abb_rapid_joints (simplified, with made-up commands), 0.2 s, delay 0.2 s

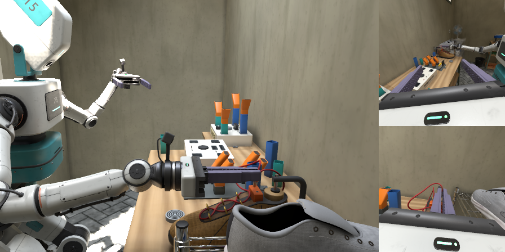R joints 28 58 -16 83 -161 15 39, 699 -538 186, 99 -13 0, -13 -99 1, 5. L joints 34 50 18 101 -58 90 -31, 439 273 322, 32 -94 -15, -94 -33 7, 128. Torso joints 214. Base. Camera 445 -1091 431, 18 96 -22, 98 -18 1
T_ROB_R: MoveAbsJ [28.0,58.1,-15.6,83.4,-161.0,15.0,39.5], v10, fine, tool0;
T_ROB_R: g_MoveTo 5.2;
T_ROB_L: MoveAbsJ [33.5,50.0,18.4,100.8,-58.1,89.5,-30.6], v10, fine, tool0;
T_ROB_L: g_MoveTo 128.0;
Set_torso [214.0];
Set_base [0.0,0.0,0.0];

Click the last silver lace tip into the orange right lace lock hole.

T_ROB_R: MoveAbsJ [26.7,54.3,-12.0,81.9,-158.0,14.8,32.1], v80, fine, tool0;
T_ROB_R: g_MoveTo 0.5;
Set_base [0.1,0.0,0.0];
